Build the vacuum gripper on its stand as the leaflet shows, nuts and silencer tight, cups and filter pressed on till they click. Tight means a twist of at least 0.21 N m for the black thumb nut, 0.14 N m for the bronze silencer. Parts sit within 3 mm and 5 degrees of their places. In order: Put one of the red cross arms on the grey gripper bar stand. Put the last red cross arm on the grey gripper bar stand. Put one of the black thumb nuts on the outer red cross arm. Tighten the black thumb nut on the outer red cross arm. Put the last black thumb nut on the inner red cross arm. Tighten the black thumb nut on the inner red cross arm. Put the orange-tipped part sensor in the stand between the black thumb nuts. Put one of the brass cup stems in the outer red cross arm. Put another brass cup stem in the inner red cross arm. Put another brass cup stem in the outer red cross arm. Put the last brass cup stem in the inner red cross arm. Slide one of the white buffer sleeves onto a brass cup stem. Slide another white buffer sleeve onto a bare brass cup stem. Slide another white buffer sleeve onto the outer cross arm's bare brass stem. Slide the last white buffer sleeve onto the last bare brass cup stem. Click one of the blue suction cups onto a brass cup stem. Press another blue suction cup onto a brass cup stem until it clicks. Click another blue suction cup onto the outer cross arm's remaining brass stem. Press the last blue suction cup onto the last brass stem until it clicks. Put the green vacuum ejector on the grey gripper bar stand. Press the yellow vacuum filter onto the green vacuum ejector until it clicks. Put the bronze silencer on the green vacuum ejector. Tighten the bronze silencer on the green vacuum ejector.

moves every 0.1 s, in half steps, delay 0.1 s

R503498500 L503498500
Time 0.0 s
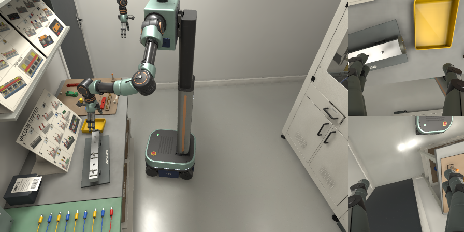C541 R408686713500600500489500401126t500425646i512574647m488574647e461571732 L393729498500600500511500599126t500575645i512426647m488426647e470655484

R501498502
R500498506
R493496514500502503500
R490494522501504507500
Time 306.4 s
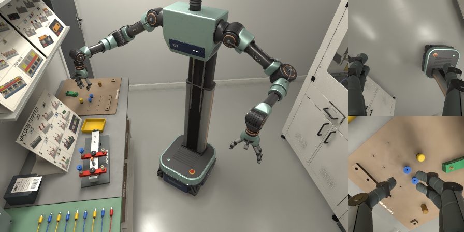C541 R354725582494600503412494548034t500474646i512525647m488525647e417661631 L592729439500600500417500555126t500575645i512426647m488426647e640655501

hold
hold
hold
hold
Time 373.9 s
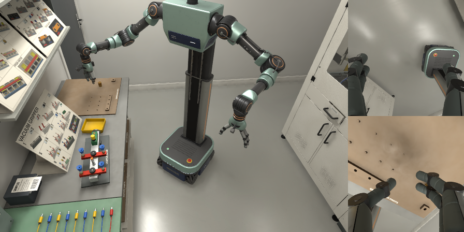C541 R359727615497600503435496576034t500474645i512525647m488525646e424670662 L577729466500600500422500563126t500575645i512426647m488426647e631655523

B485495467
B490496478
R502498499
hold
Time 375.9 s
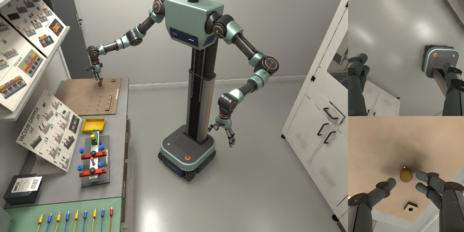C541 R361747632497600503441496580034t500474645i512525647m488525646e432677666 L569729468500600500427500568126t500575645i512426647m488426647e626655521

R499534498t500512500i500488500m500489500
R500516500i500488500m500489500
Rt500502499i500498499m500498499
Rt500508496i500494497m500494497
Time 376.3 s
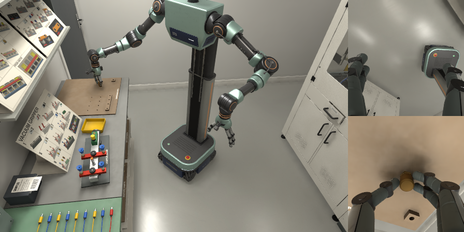C541 R360753631497600503441496580018t500482646i512516647m488518647e432677663 L568729468500600500427500568126t500575645i512426647m488426647e626655521

R503500503t500517491i500489494m500487494
Rt500523489i500483493m500482493
Rt500520491i500485494
Ri500485494
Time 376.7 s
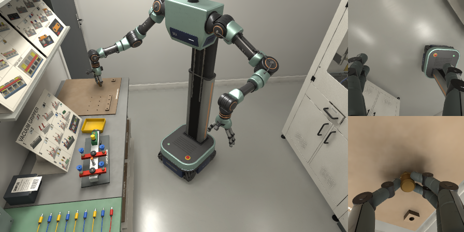C541 R360753631497600503441496580014t500484644i512515645m488517645e432678663 L568729468500600500427500568126t500575645i512426647m488426647e626655521

hold
hold
R501470502
R501440502500502500500
R500412503
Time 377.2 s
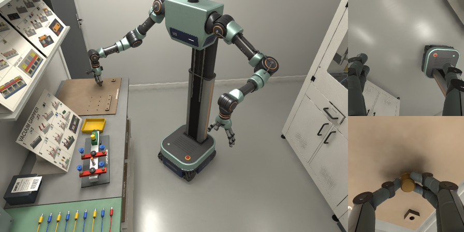C541 R360747631497600504441495581014t500484644i512515645m488517645e432677666 L568729468500600500427500568126t500575645i512426647m488426647e626655521

R500398503499504498500
R492394499499504498500
R479398494499504498500
R463434487
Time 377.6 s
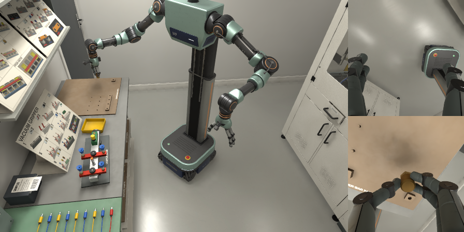C541 R358726631498600503443496582014t500484644i512515645m488517645e427670671 L569729468500600500427500568126t500575645i512426647m488426647e626655521

R453470485500502500500
R468492488
R489498496
R501498502500500500500
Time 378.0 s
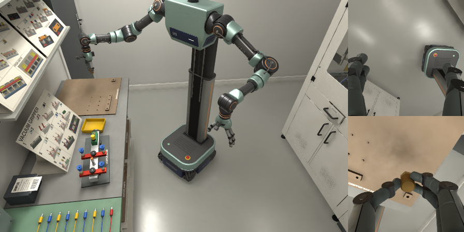C541 R351722628498600503444496583014t500484644i512515645m488517645e423668663 L568729468500600500427500568126t500575645i512426647m488426647e626655521

hold
hold
B502502507
B506506519
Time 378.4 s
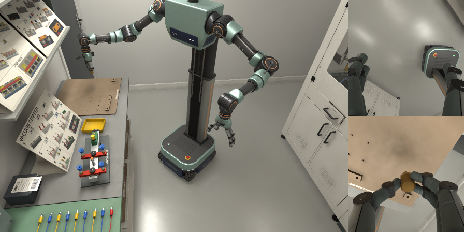C541 R352722628498600503444496583014t500484644i512515645m488517645e423668662 L569729468500600500427500568126t500575645i512426647m488426647e626655521

B511510533
R503496495 B515513545
B518517555
B521520564
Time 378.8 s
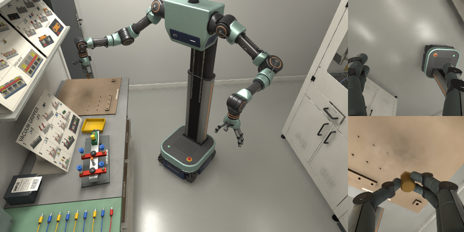C541 R352723595498600502433497575014t500484644i512515645m488517645e419668638 L589729465500600500418500558126t500575645i512426647m488426647e639655525

B523522571
B523522575
B523523576
B523523574
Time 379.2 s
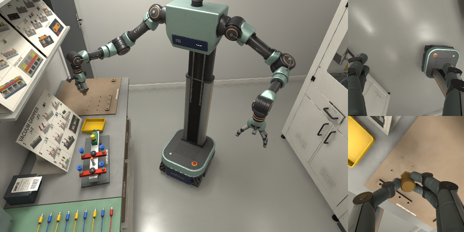C541 R362722547497600502420496560014t500484644i512515645m488517645e419668598 L619729464500600500409500541126t500575645i512426647m488426647e659654535

B522521569
B520520566
B517516555
B514513545
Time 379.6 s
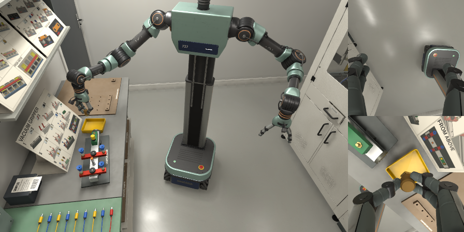C541 R382722500497600502410496543014t500484644i512515645m488517645e427668563 L650729470500600500402500522126t500575645i512426647m488426647e674654547

B510509531
B505505517
hold
hold
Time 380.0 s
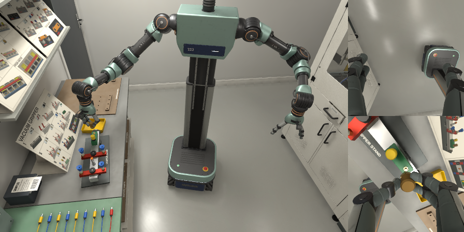C541 R392722482496600502407496536014t500484644i512515645m488517645e431668553 L662729475500600500401500514126t500575645i512426647m488426647e679654552

hold
hold
hold
hold
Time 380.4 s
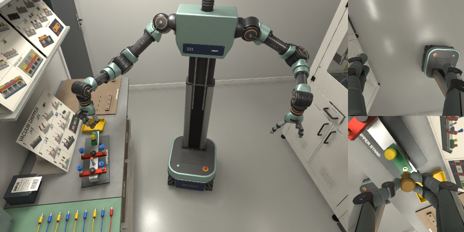C541 R391722483497600501407497536014t500484644i512515645m488517645e431668553 L661729475500600500401500514126t500575645i512426647m488426647e678655551

hold
hold
hold
hold
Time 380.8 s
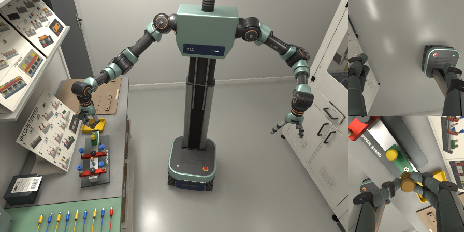C541 R392722483497600501407496536014t500484644i512515645m488517645e431668553 L661729475500600500401500514126t500575645i512426647m488426647e678655551

R501514502500500503500
R501530502
R503538503501500504500
R500532503
